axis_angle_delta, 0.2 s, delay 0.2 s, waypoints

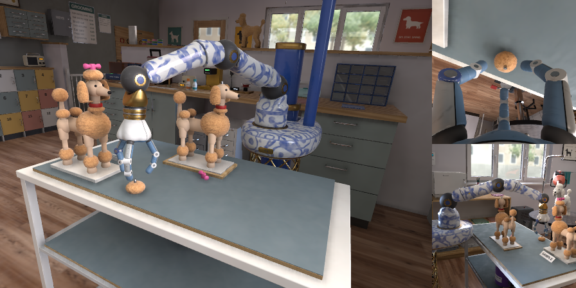R 679 -219 77, 10 2 -99, 3 100 3, 66, tips 0 -41 146, 36 21 146, -36 21 146. Base. Camera 1176 278 385, -85 -42 -31, -45 89 5

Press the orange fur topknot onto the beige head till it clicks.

position: -0.1 0.2 -3.6; rotation: 0.21 0.20 -0.96 0.2; gripper: 6.4; thumb: 0.0 0.2 0.0; index: -0.2 -0.1 0.0; middle: 0.2 -0.1 0.0
base: 0.0 0.0 0.0
